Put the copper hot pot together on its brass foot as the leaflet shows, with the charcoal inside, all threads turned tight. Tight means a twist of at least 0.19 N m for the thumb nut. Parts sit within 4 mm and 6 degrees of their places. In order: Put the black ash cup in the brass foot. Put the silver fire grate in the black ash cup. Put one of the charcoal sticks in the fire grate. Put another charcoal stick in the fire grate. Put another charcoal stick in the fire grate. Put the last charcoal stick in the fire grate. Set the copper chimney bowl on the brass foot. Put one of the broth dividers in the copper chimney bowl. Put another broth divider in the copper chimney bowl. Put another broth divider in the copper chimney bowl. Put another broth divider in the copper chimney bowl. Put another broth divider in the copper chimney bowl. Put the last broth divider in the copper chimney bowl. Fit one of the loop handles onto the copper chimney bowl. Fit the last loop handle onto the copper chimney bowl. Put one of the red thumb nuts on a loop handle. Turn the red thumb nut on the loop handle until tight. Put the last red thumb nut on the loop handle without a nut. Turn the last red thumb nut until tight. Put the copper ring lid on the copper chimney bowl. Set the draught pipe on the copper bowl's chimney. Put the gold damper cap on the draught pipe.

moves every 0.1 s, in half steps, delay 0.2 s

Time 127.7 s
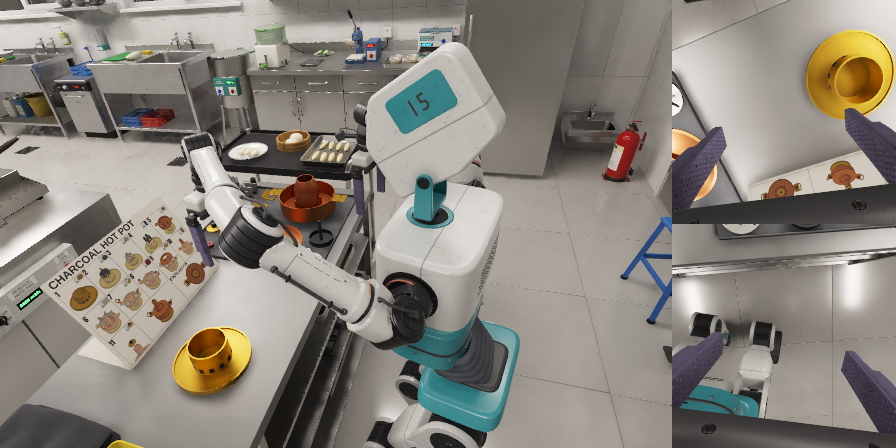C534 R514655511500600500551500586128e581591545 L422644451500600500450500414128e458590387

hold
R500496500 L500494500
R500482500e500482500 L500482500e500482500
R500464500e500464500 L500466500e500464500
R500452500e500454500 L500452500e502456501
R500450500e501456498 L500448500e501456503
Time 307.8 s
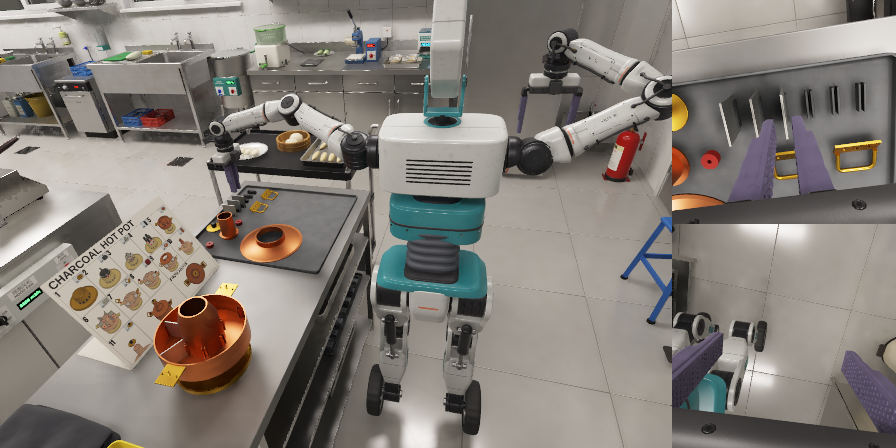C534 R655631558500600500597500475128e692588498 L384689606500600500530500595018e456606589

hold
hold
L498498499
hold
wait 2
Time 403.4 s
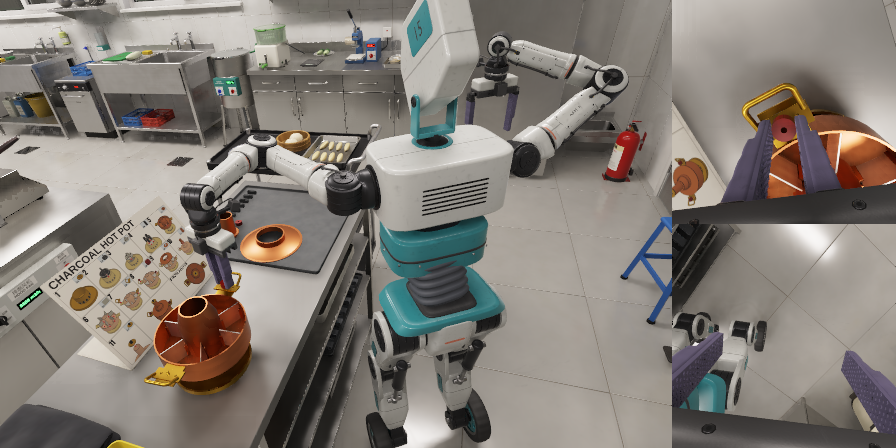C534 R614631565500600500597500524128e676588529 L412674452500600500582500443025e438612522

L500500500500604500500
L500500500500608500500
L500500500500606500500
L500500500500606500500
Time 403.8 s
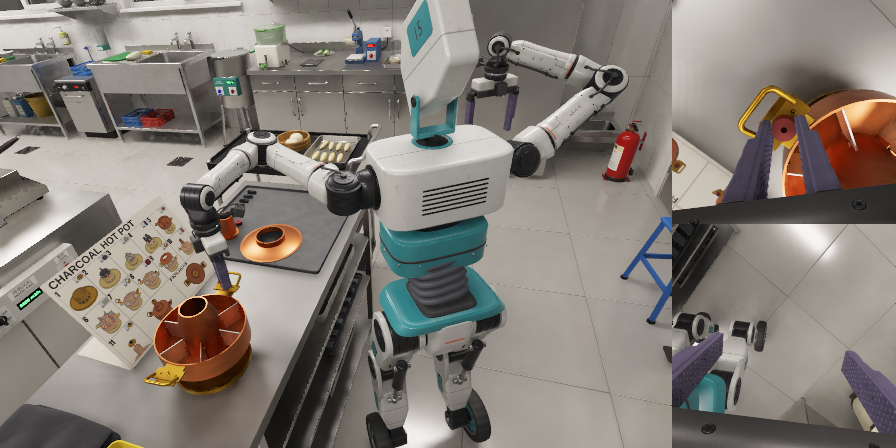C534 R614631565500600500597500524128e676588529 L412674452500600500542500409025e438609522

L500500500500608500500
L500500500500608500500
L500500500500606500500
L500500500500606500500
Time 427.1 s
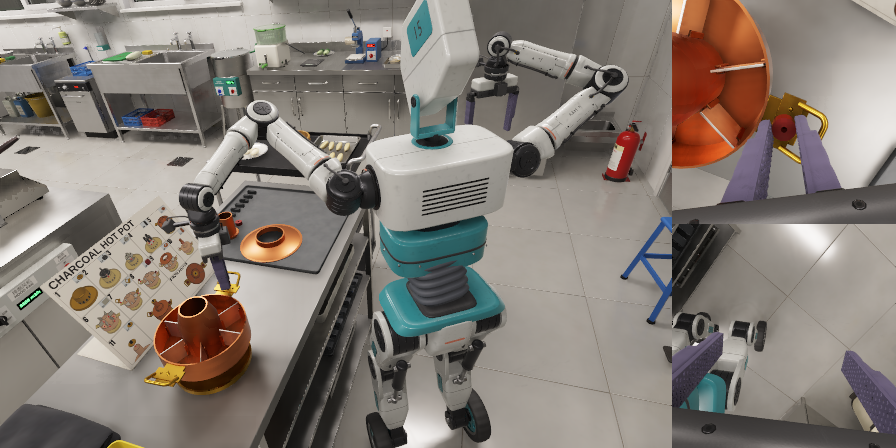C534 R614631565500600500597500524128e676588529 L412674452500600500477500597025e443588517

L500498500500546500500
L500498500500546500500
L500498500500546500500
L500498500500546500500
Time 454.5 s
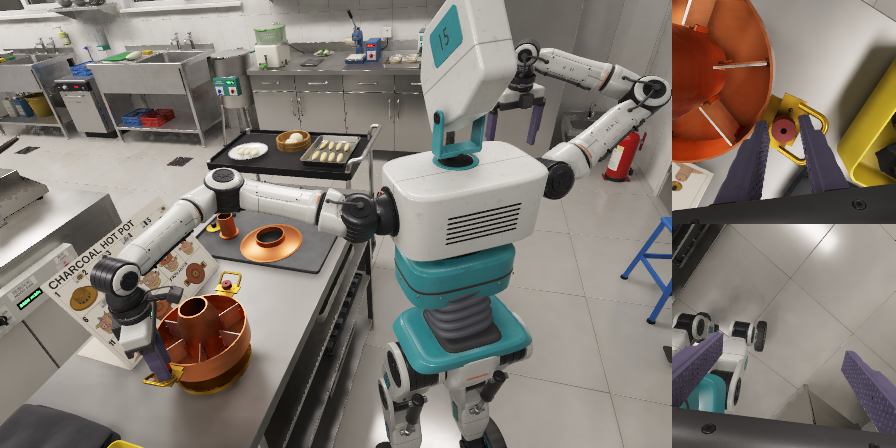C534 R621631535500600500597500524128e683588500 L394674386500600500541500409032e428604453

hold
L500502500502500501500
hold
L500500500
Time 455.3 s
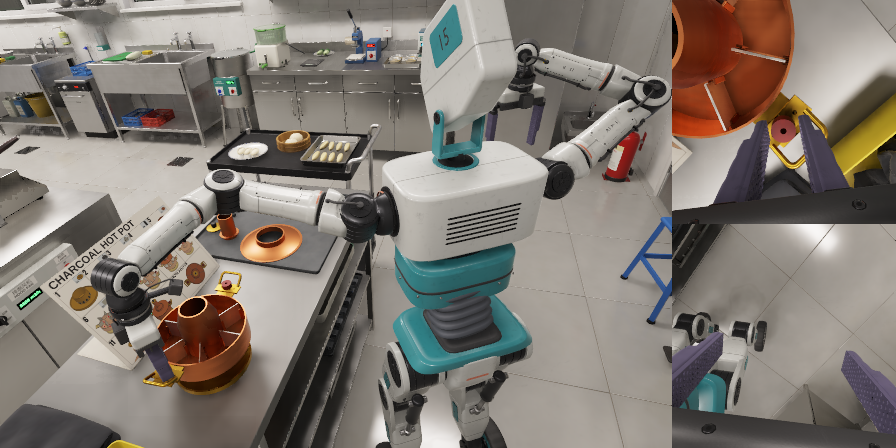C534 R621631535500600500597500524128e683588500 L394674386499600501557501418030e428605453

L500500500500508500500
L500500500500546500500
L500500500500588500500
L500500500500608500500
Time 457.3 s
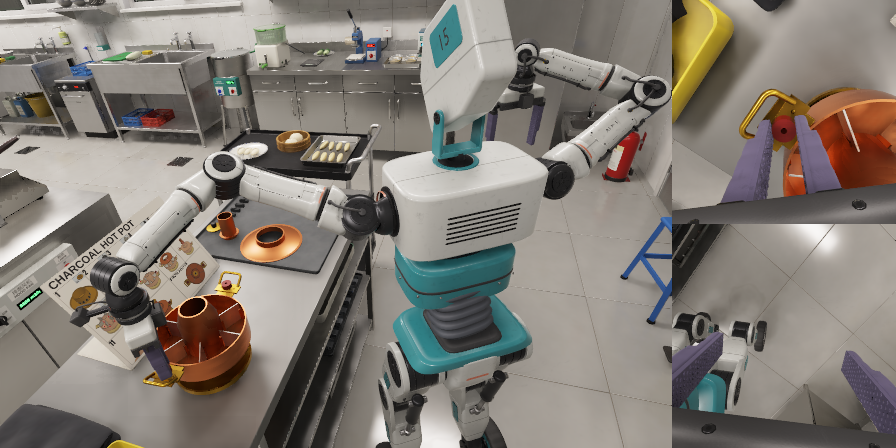C534 R621631535500600500597500524128e683588500 L394674386500600499461501592025e431594451

L500500500500612500500
L500500500500610500500
L500500500500610500500
L500500500500610500500
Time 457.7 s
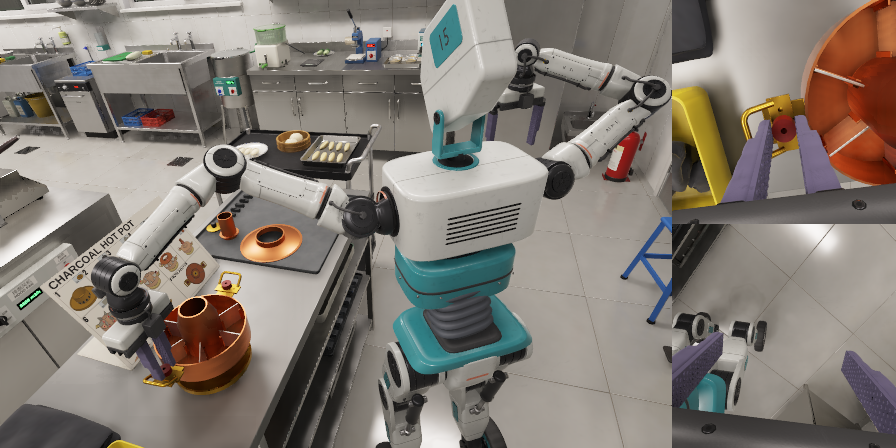C534 R621631535500600500597500524128e683588500 L394674386500600499542501591025e433589449

L500500500500610500500
L500500500500610500500
L500500500500602500510
L500500500500564500507
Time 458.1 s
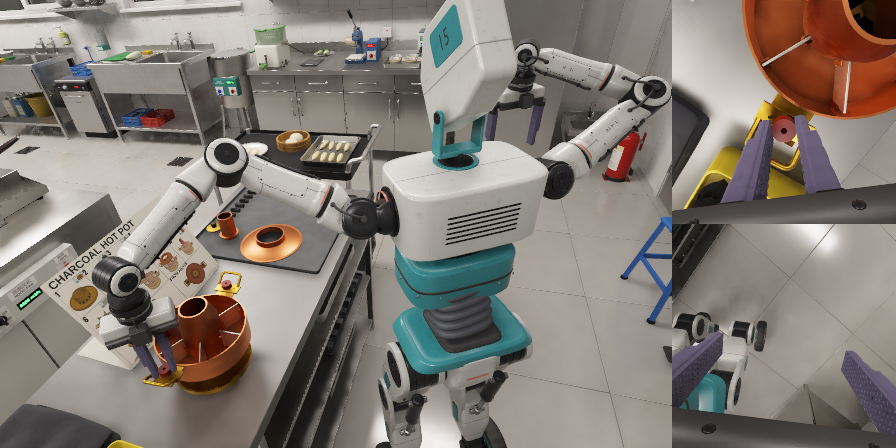C534 R621631535500600500597500524128e683588500 L394674386499600500595501530025e435584445

hold
hold
L500500500500492500500
L500500500500456500500
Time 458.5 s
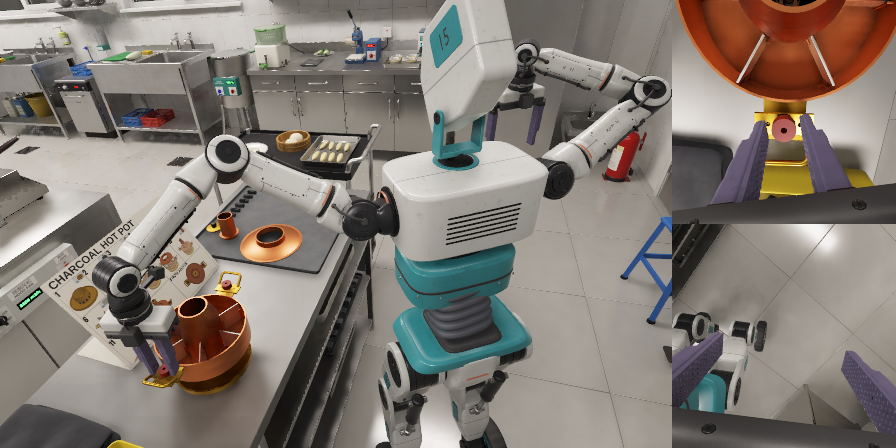C534 R621631535500600500597500524128e683588500 L394674386499600500600501491033e437581442

L500500500500414500500
L500500500500396500500
L500500500500394500500
L500500500500394500500
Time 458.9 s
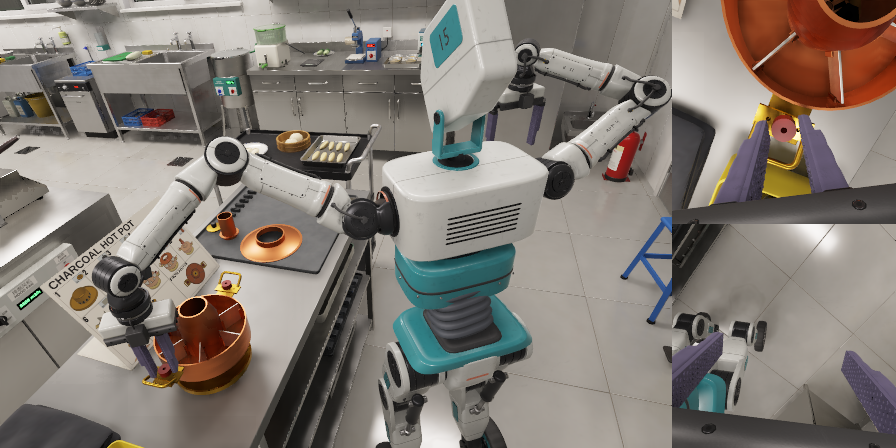C534 R621631535500600500597500524128e683588500 L394674386500600499594501534032e436583445

L500500500502394501500
L500500500502392501500
L501500498500392500500
L500500500500394500500
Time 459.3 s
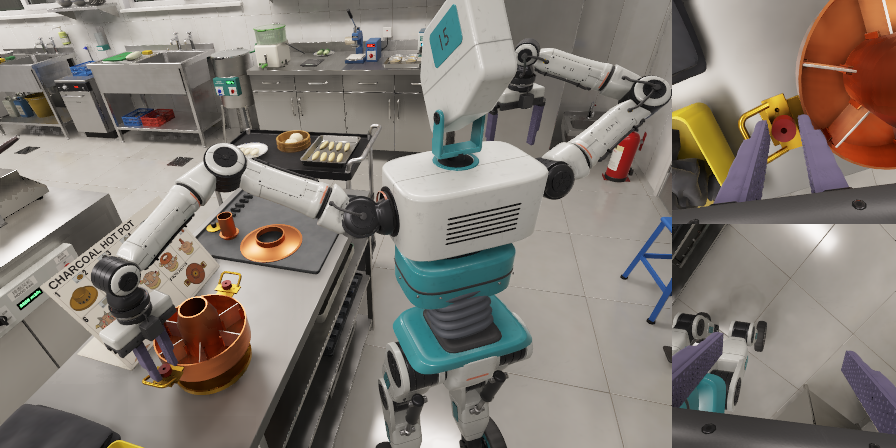C534 R621631535500600500597500524128e683588500 L394674386500600500541501591032e433588448

L499500502500394500500
L499500502500394500500
L500502500500394500500
L501502498500392500500
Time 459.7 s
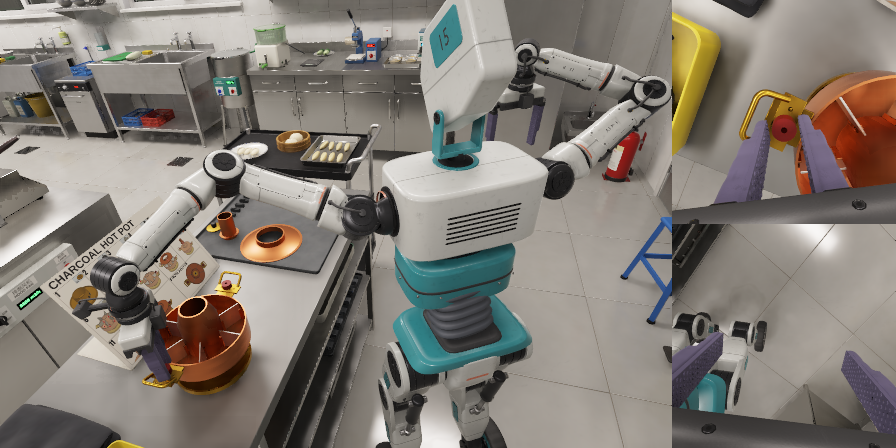C534 R621631535500600500597500524128e683588500 L394674386500600499462501593032e431592450

L500500500500392500500
L500498500500394500500
L500500500500394500500
L500500500500392500500
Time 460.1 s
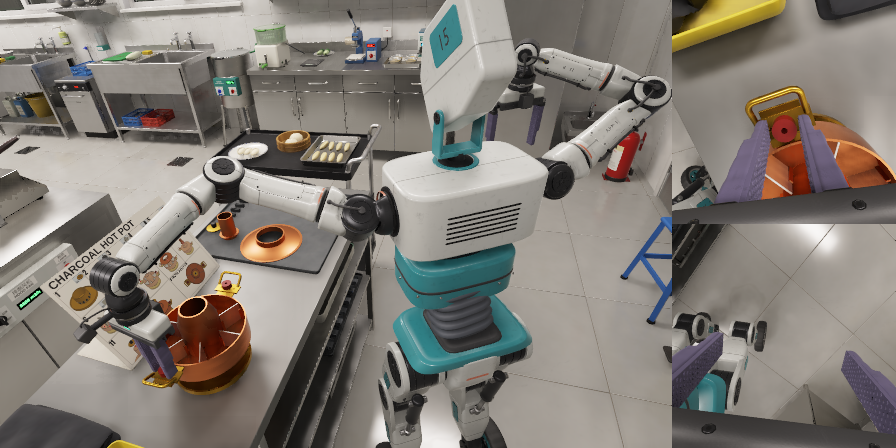C534 R621631535500600500597500524128e683588500 L394674386501600500411501546032e430597451

L500500500500392500500
L500500500500394500500
L500500500500394500500
L500500500500394500500
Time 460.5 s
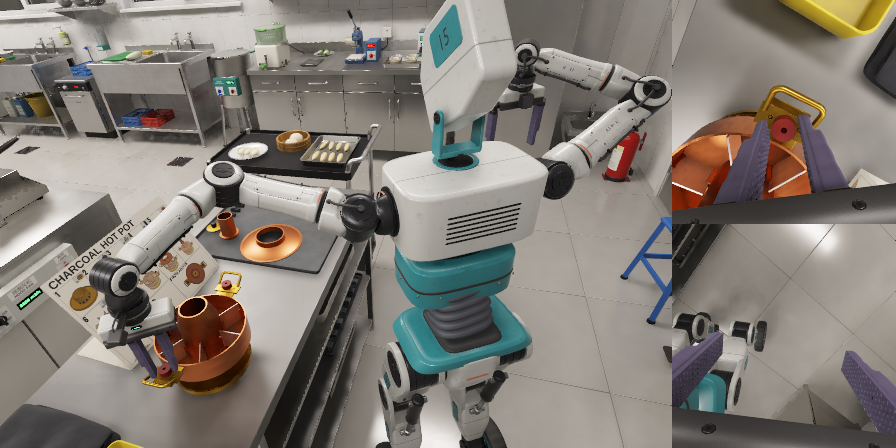C534 R621631535500600500597500524128e683588500 L394674386500600500409500458032e429600452

L502502501500392500500
L500502500500392500500
L500500500500394500500
L500498500500394500500
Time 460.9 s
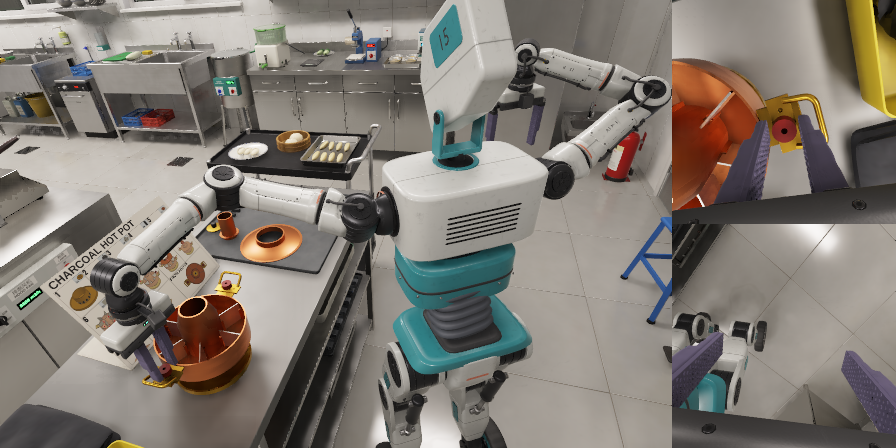C534 R621631535500600500597500524128e683588500 L394674386500600500458500409032e428603453

L500500500500392500500
L500500500502392501500
L500500500502400501500
L500500500500438500500
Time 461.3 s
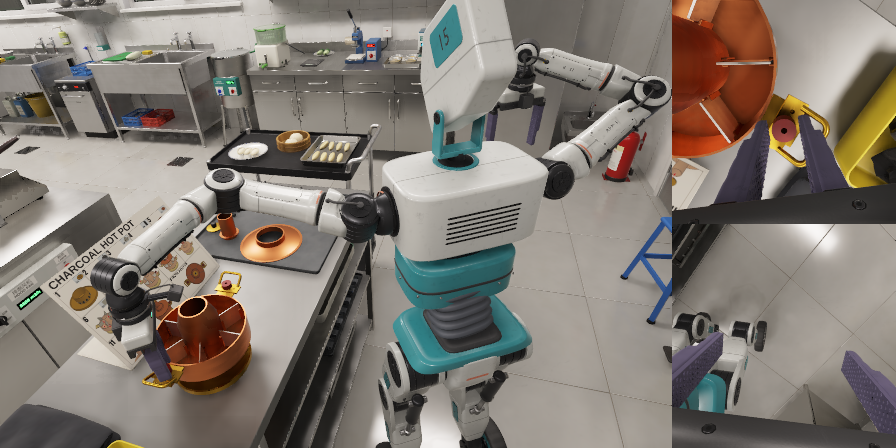C534 R621631535500600500597500524128e683588500 L394674386500600500546500411032e428605453

hold
L500500500500498500500
hold
hold
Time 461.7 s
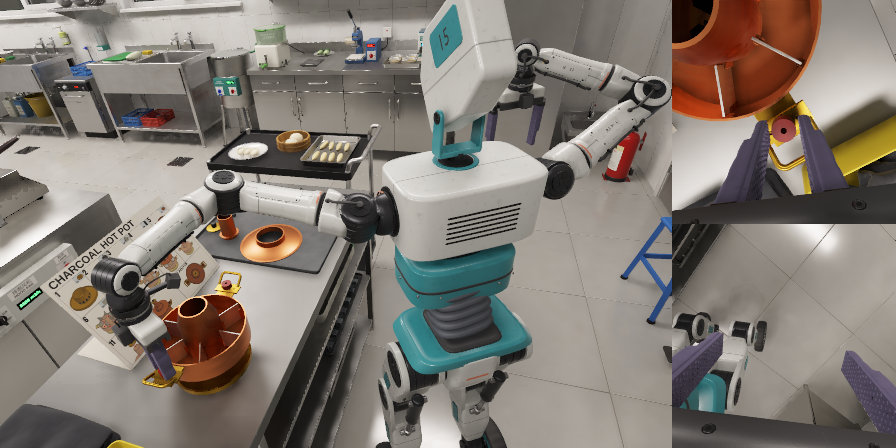C534 R621631535500600500597500524128e683588500 L394674386500600500576500435032e428606454

hold
L497500501500500500468
hold
hold
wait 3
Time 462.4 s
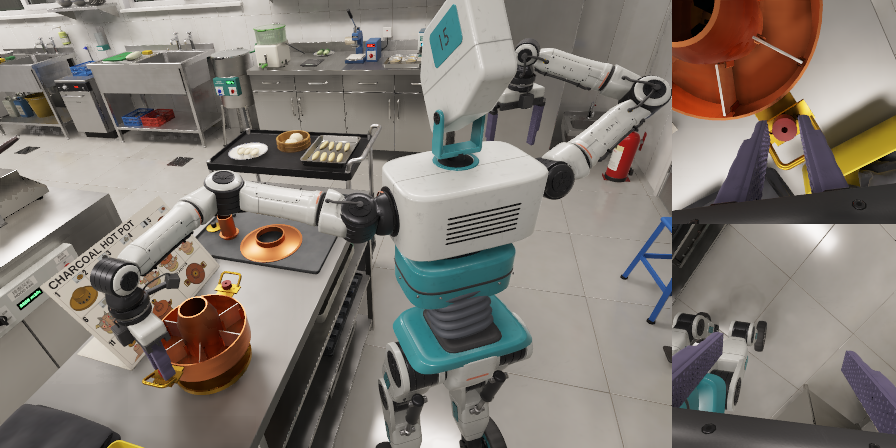C534 R621631535500600500597500524128e683588500 L394674386500600500576500435030e428606453

L500500500500508500500
L500500500500546500500
L500500500500584500500
L500500500500602500500
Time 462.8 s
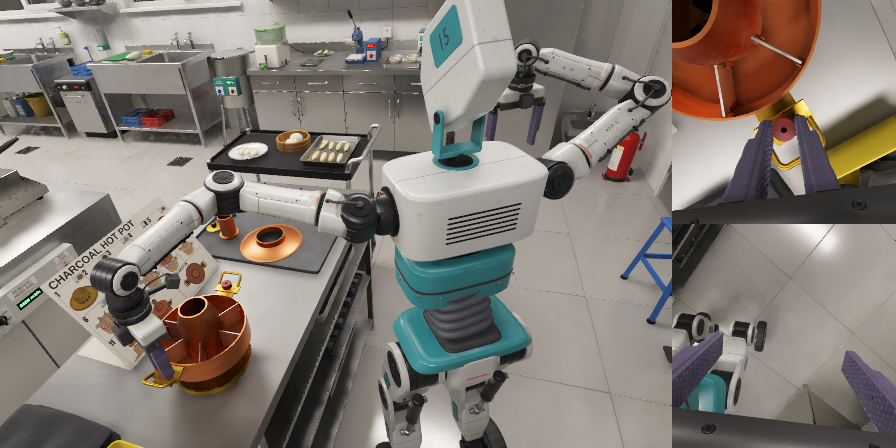C534 R621631535500600500597500524128e683588500 L394674386500600500574500433024e428606453

L500500500500606500500
L500500500500608500500
L500500500500608500500
L500500500500608500500
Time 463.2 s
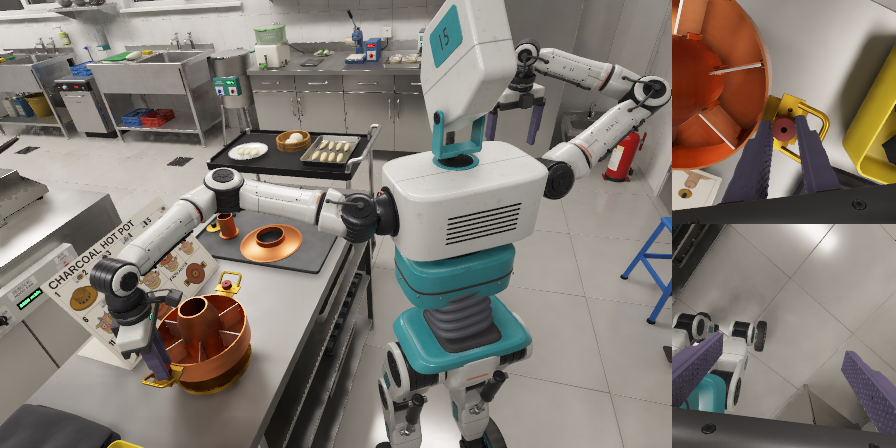C534 R621631535500600500597500524128e683588500 L394674386500600500513500401024e428604453

L501500498500606500500
L501500498500606500500
L501500498500608500500
L501500498500608500500
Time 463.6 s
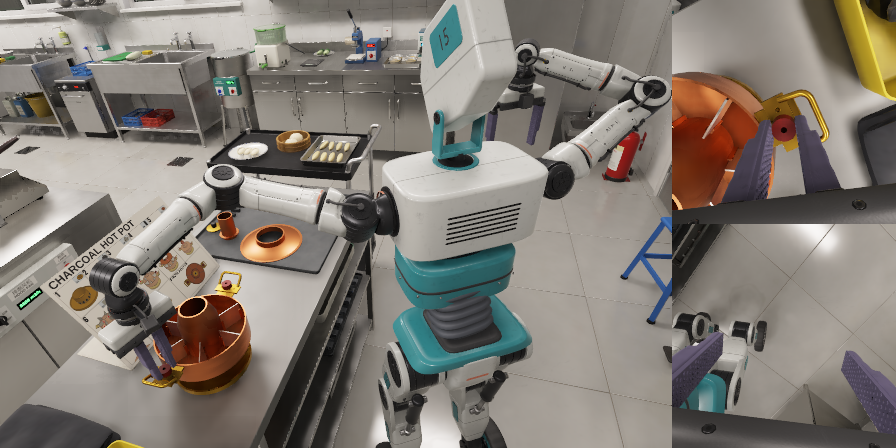C534 R621631535500600500597500524128e683588500 L394674386500600500437500422024e428602453

L501498498500606500500
L501498498500606500500
L499498497500608500500
L499498497500608500500
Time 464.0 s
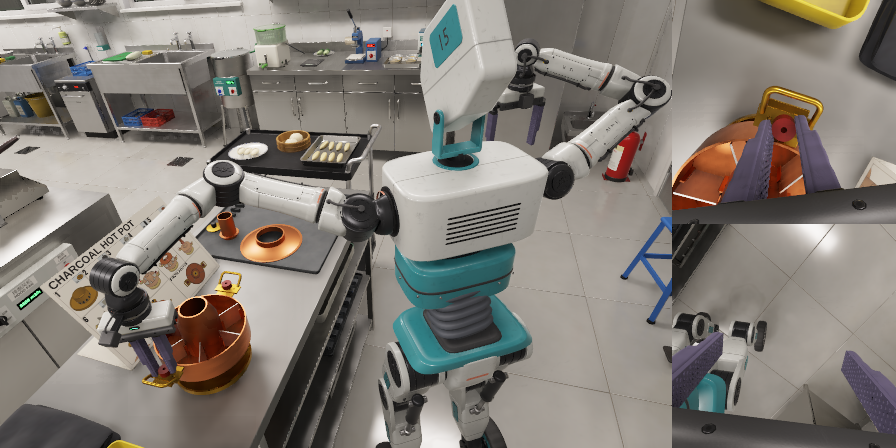C534 R621631535500600500597500524128e683588500 L394674387500600500400500492024e429599452

L499498497500606500500
L499498497499606502500
L498498499499608502500
L498498499499608502500
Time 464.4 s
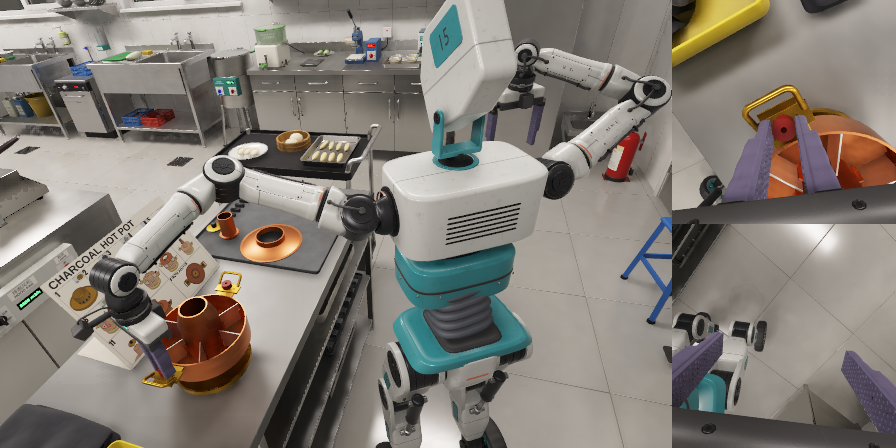C534 R621631535500600500597500524128e683588500 L394674386501600500419500559024e430596451

L498498499500606500500
L498498499500606500500
L498498499500608500500
L498498499499608502500
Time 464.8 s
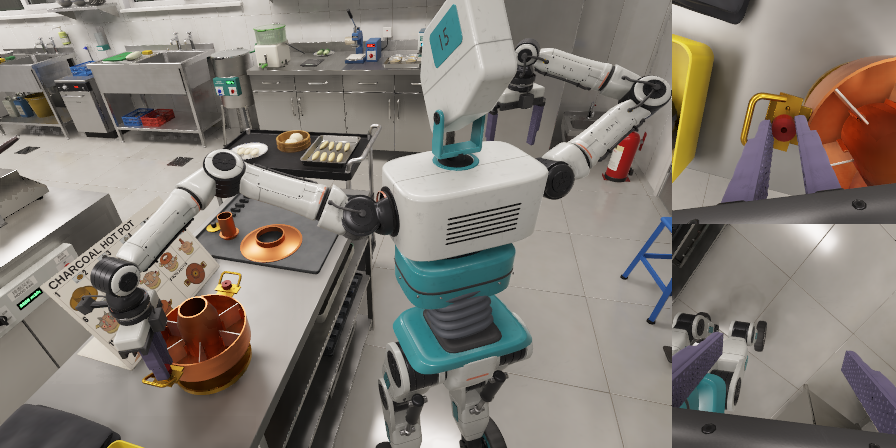C534 R621631535500600500597500524128e683588500 L394674386500600500496500600024e432592450

L498498499499606502500
L498498499500606500500
L500498500500608500500
L500498500500608500500
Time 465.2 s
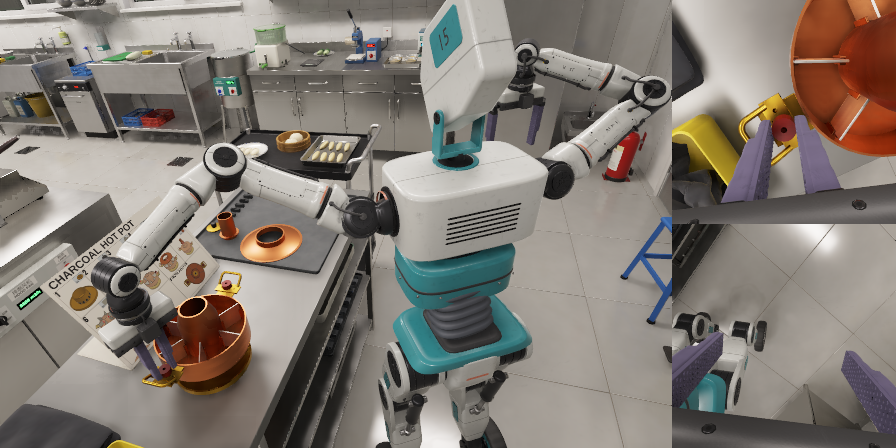C534 R621631535500600500597500524128e683588500 L394675386500600500569500572024e434587447

L500498500500600500510
L500498500500562500508
L500498500500522500500
hold
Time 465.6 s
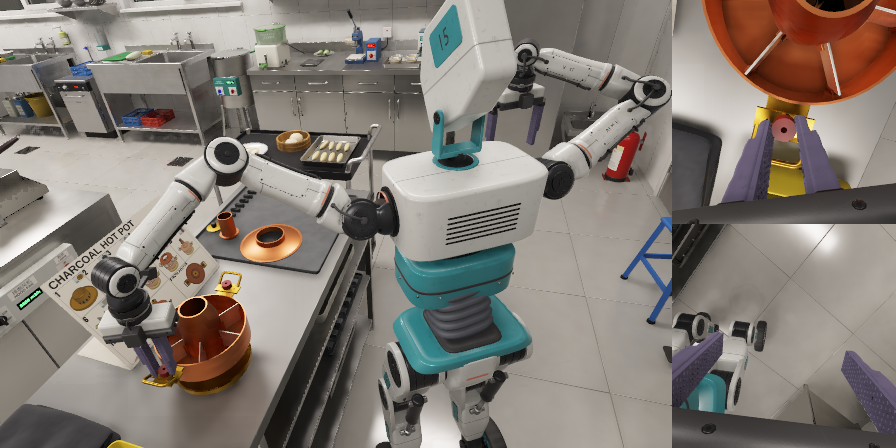C534 R621631535500600500597500524128e683588500 L394675386500600500600500501024e436582443

L499500502500492500500
L500500500500452500500
L502502501502412501500
L500502500500394500500
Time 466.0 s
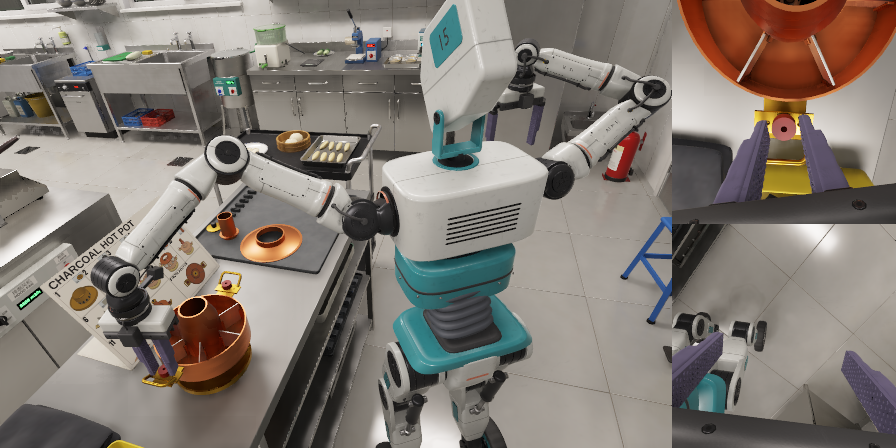C534 R621631535500600500597500524128e683588500 L394674386500600500600500493032e436581443

L500500500500390500500
L500500500500390500500
L500500500500390500500
L500500500500390500500
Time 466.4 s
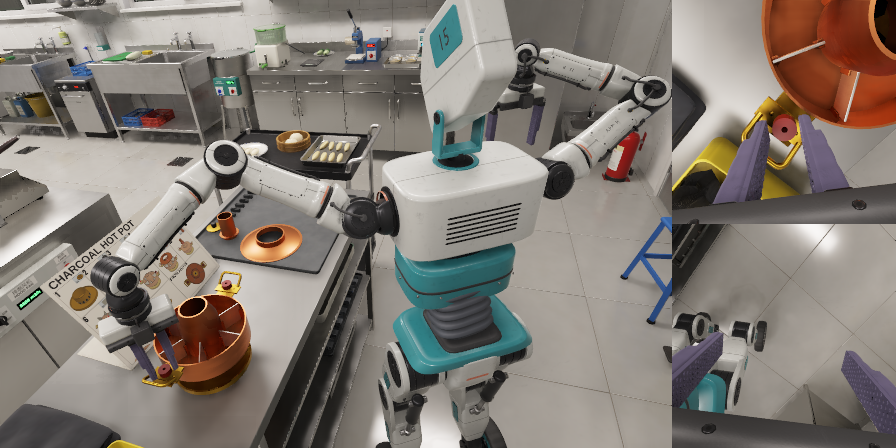C534 R621631535500600500597500524128e683588500 L394674386500600499578501562032e434586447

L500500500500390500500
L500500500500390500500
L500500500499390502500
L500502500499390502500
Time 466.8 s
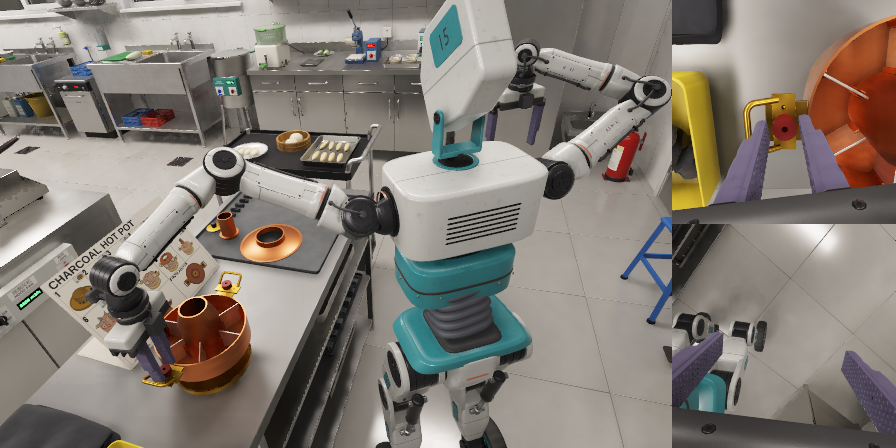C534 R621631535500600500597500524128e683588500 L394674386501600499507501600032e432591449

L502502501502390501500
L500500500500390500500
L500498500500390500500
L499500502500390500500
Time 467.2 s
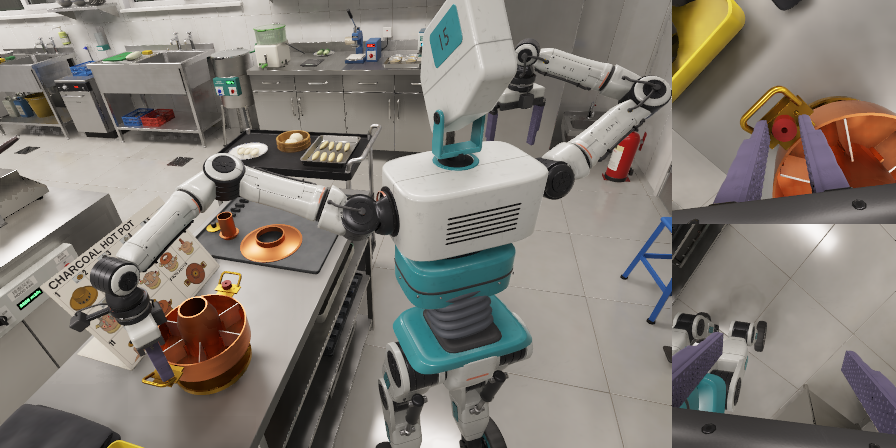C534 R621631535500600500597500524128e683588500 L394674386500600500431500572032e430595451

L500500500500390500500
L500500500500390500500
L500500500500390500500
L500500500500390500500
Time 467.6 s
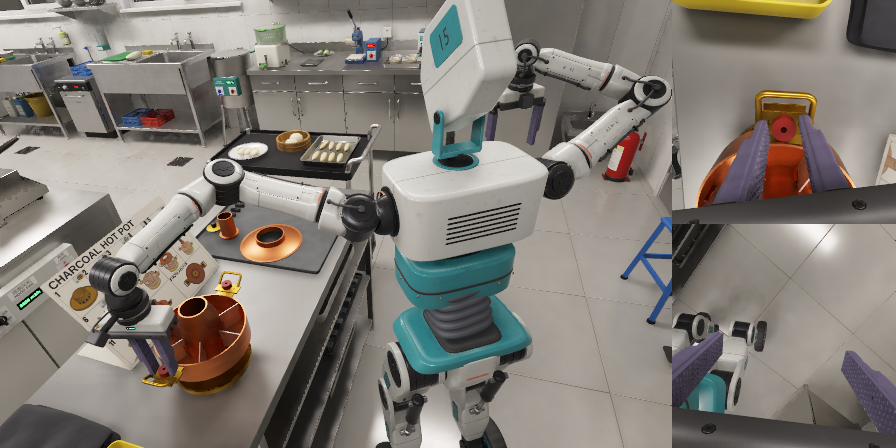C534 R621631535500600500597500524128e683588500 L394674386501600500400501508032e429599452

L500500500500390500500
L500502500500390500500
L500500500500390500500
L500500500502390501500
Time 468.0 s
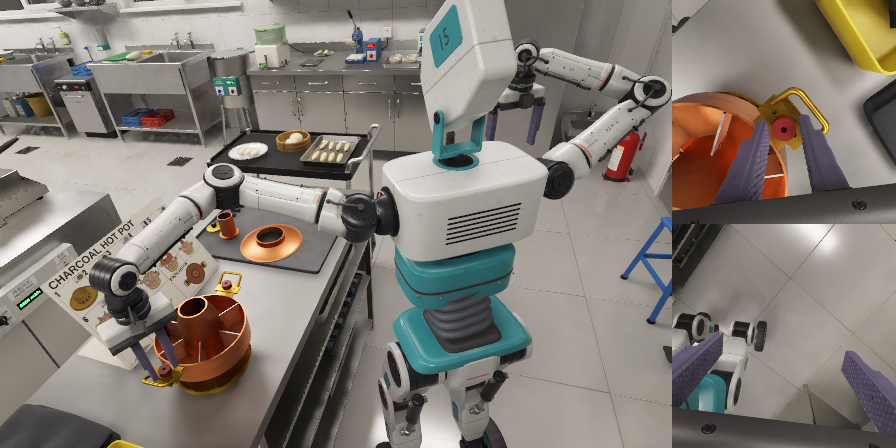C534 R621631535500600500597500524128e683588500 L394674386500600500434500425032e428602453

L500500500502390501500
L500500500500390500500
L500500500500398500500
L500500500500436500500
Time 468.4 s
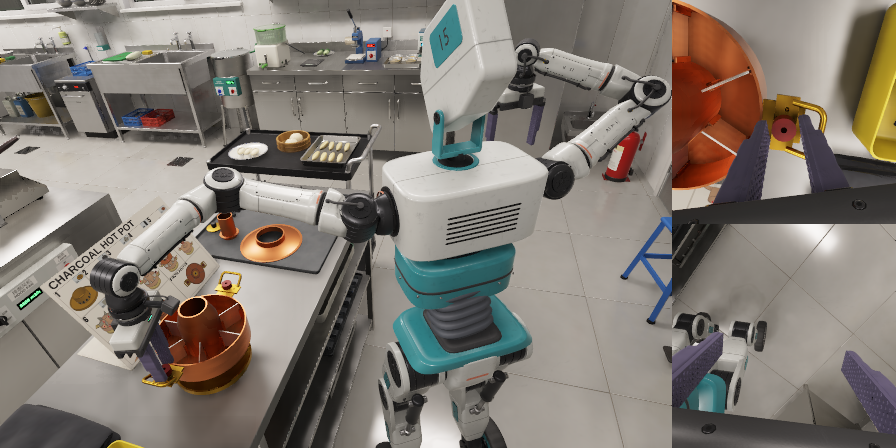C534 R621631535500600500597500524128e683588500 L394674386500600501511501401032e428604453

hold
hold
hold
L500500500500500500468
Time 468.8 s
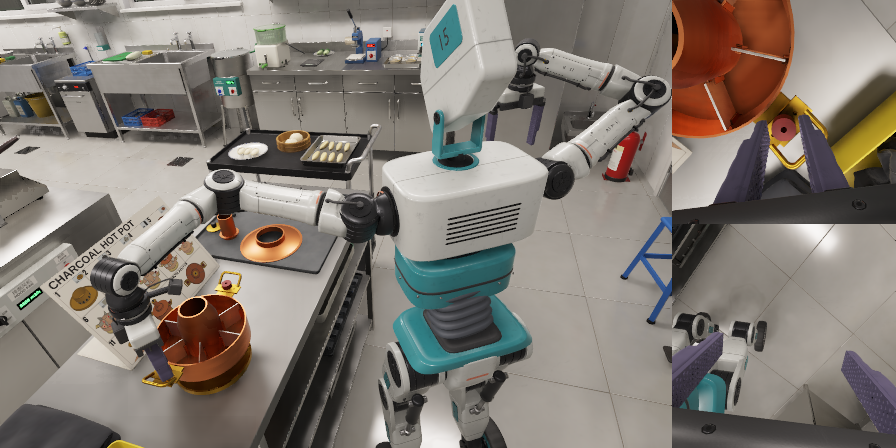C534 R621631535500600500597500524128e683588500 L394674386499600500557500418032e428605453

hold
hold
hold
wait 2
L500500500500524500500
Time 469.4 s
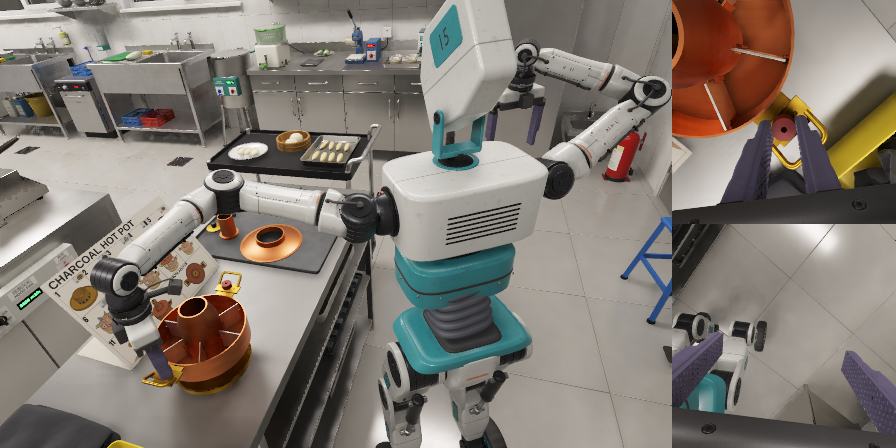C534 R621631535500600500597500524128e683588500 L394674386500600500557500418025e428605453

L500500500500568500500
L500500500500600500500
L500500500500610500500
L500500500500610500500
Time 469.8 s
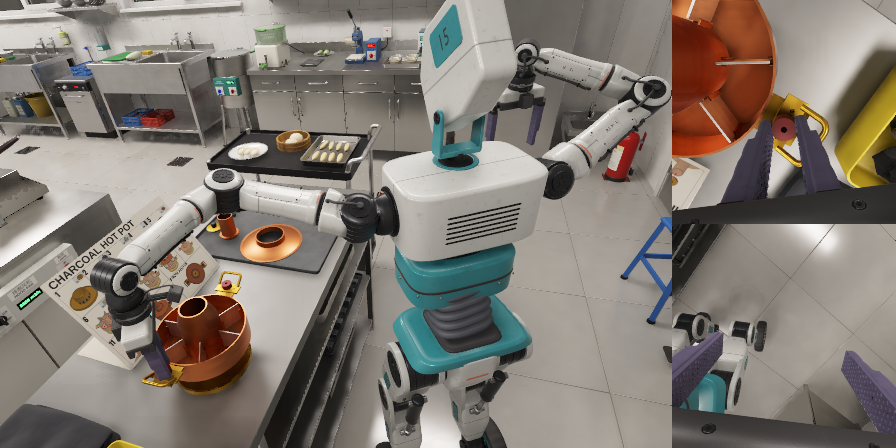C534 R621631535500600500597500524128e683588500 L394674386500600500527500404025e428605453

L500500500500610500500
L500500500500610500500
L501500498500610500500
L501500498500610500500
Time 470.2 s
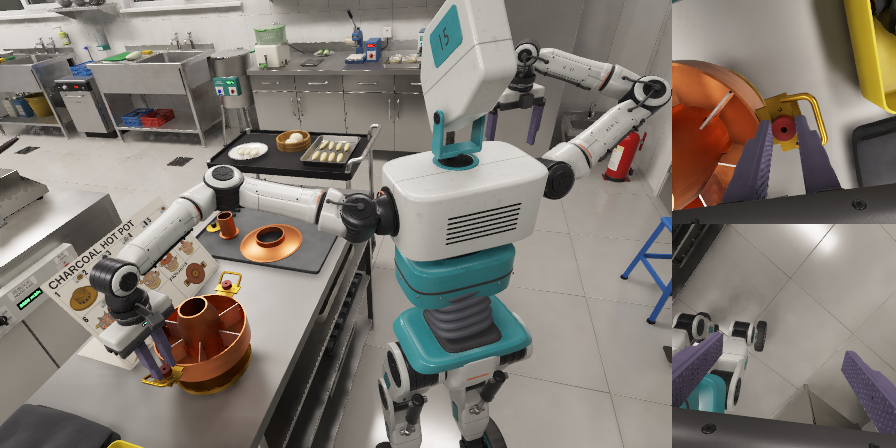C534 R621631535500600500597500524128e683588500 L394674386500600501447500415025e428602453

L501500498500610500500
L501500498500610500500
L501500498498612499500
L501500498500610500500
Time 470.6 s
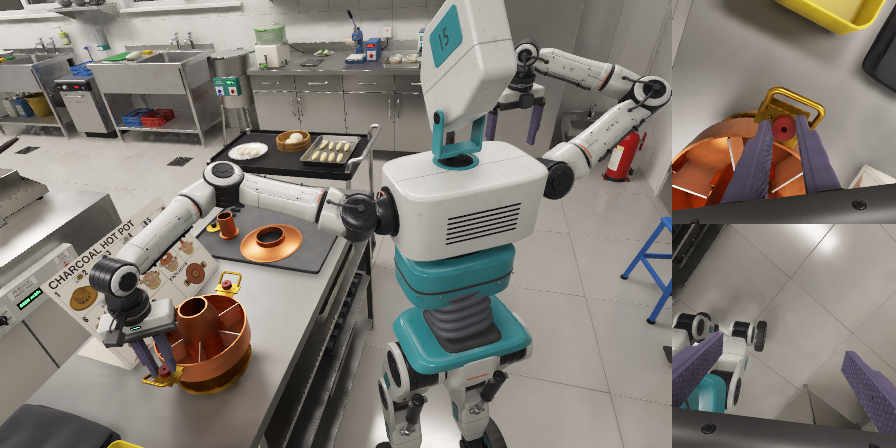C534 R621631535500600500597500524128e683588500 L394674386500600501402500482025e429600452

L501500498500610500500
L499500497500610500500
L498500499500610500500
L498500499499610502500
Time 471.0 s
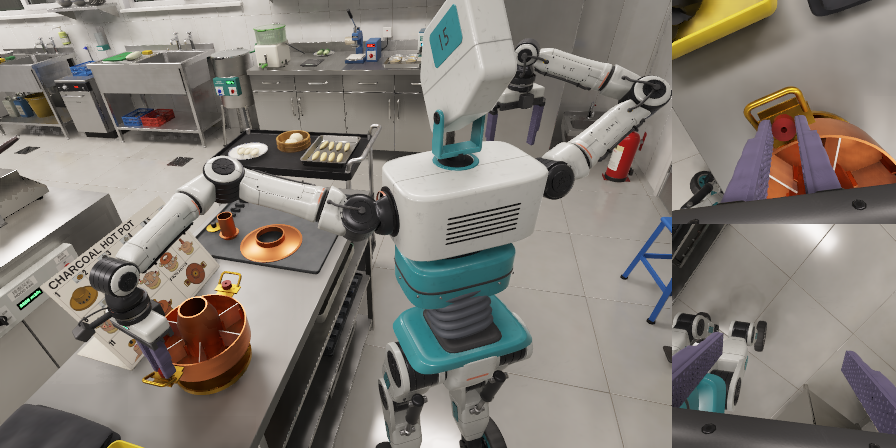C534 R621631535500600500597500524128e683588500 L394674386501600500421500561025e430597451

L498500499499610502500
L498498499500610500500
L498498499500610500500
L498498499500612500500
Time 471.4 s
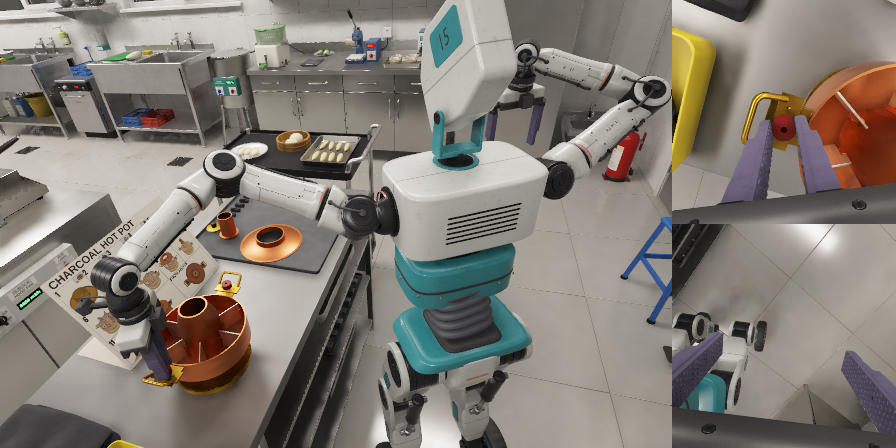C534 R621631535500600500597500524128e683588500 L394674386500600500491500600025e431593450

L498498499500612500500
L498498499500610500500
L500498500500610500500e508482488
L500498500500610500500
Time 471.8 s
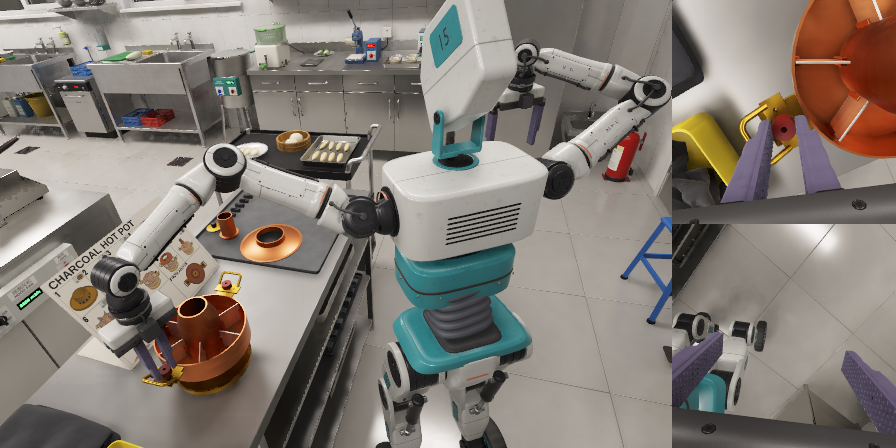C534 R621631535500600500597500524128e683588500 L394674386500600500568500573025e433588448

L500498500500610500500
L500498500500586500510
L500498500500542500507
hold
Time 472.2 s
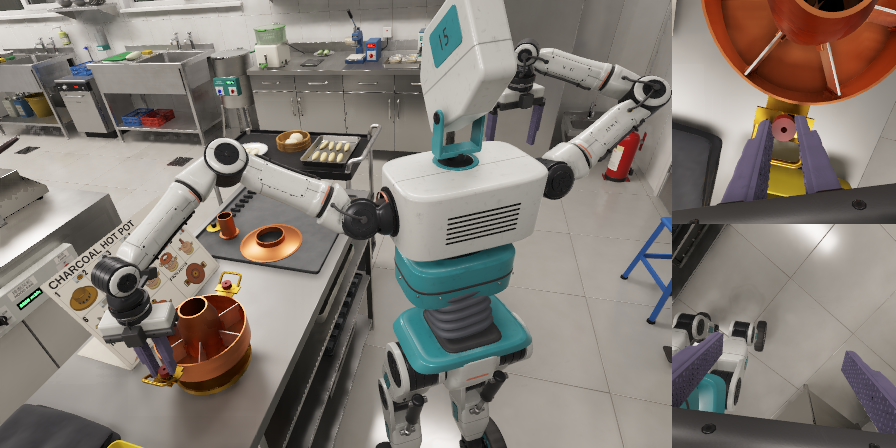C534 R621631535500600500597500524128e683588500 L394674386500600500600500501025e435583445

hold
hold
hold
L500502500502478501500
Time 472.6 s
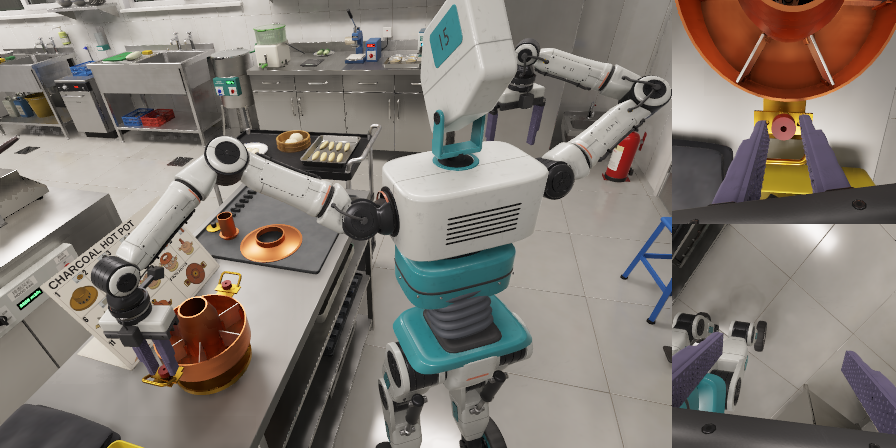C534 R621631535500600500597500524128e683588500 L394674386500600500600500491032e436582444

L500500500502440501500
L500500500500412500500
L500500500500404500500
L500502500500404500500
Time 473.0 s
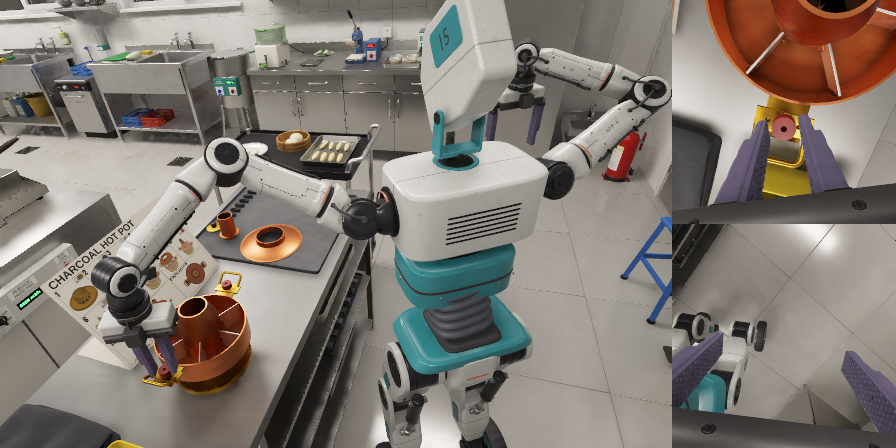C534 R621631535500600500597500524128e683588500 L394674386499600500598501521032e435583444

L500502500500404500500
L500500500500404500500
L500500500500402500500
L500500500500402500500
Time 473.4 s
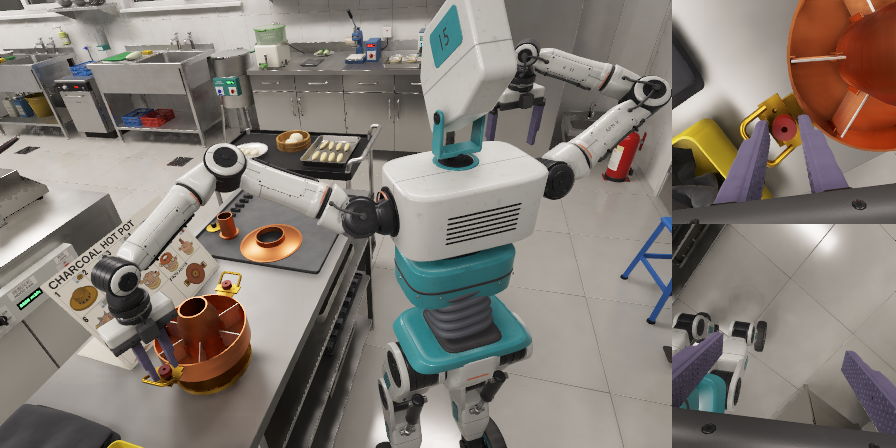C534 R621631535500600500597500524128e683588500 L394674386500600499566501575032e433588448

L500500500500404500500
L500500500502404501500
L500500500500404500500
L502500501500404500500
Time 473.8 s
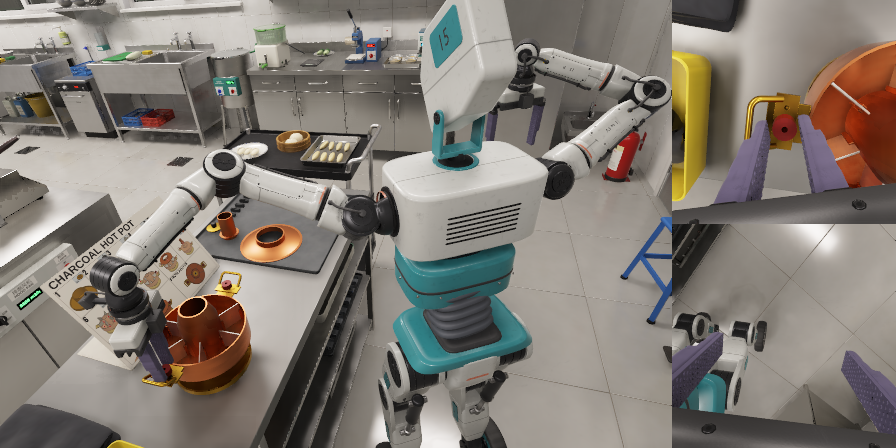C534 R621631535500600500597500524128e683588500 L394674386500600499490501600032e431592450

L500500500500404500500
L500500500500426500500
L500500500500464500500
hold
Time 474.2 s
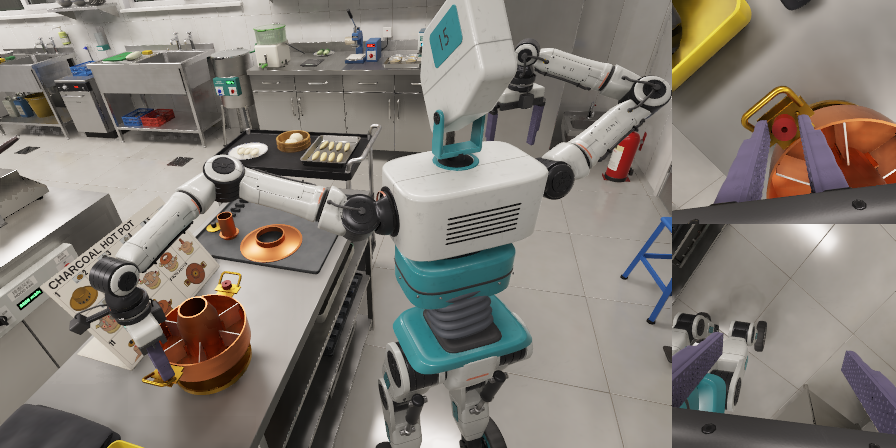C534 R621631535500600500597500524128e683588500 L394674386501600500428501569032e430596451

hold
hold
L502500501500500500468
hold
hold
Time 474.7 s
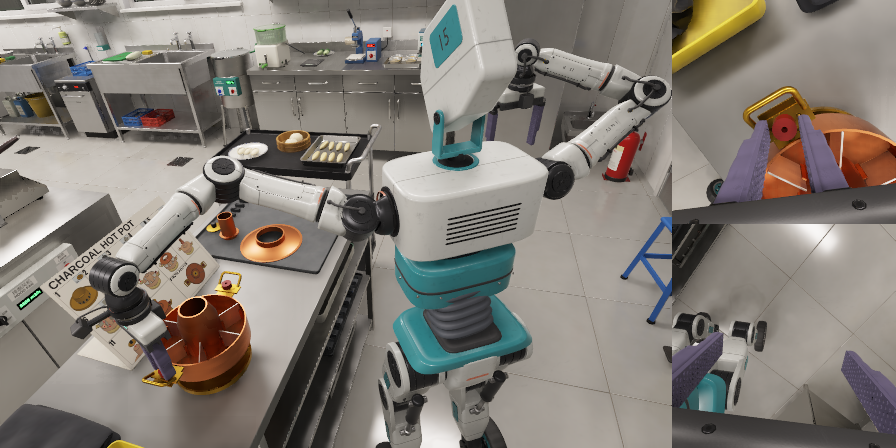C534 R621631535500600500597500524128e683588500 L394674386501600500422501563032e430596451

hold
hold
hold
hold
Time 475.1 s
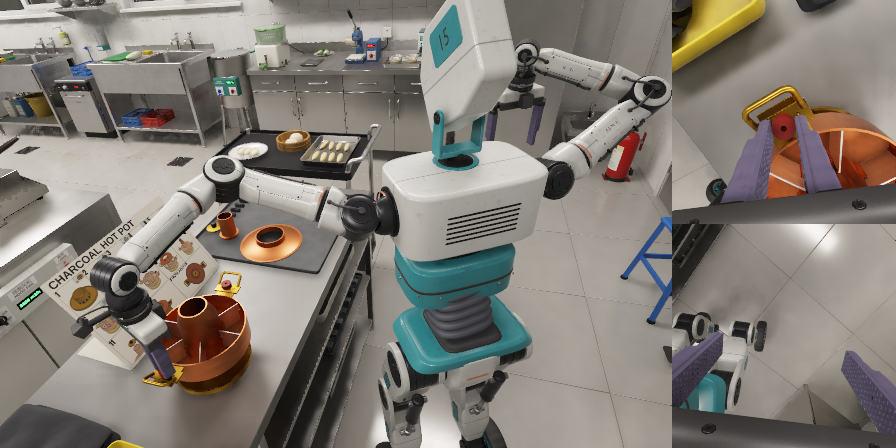C534 R621631535500600500597500524128e683588500 L394674387500600500422500562025e430596451

hold
L500500500500532500500
L500500500500562500500
L498500499500574500500
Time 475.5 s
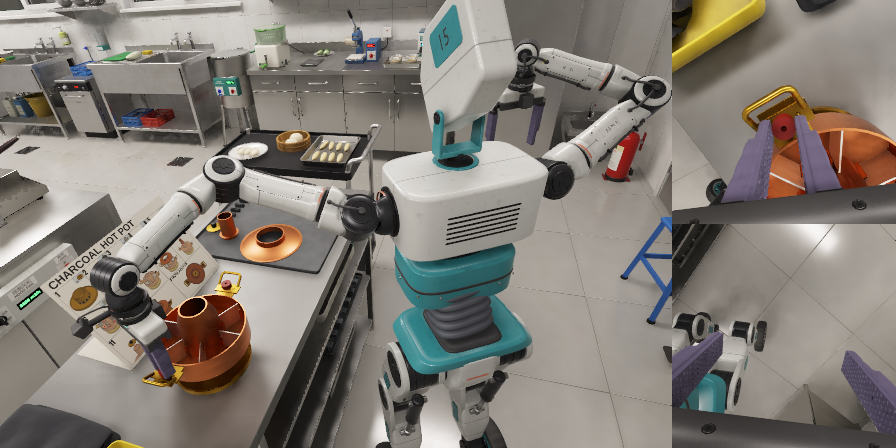C534 R621631535500600500597500524128e683588500 L394674386500600500424500565024e430596451

L498500499500570500500
L498500499500550500500
L499500502500526500500
L499500502499516502500
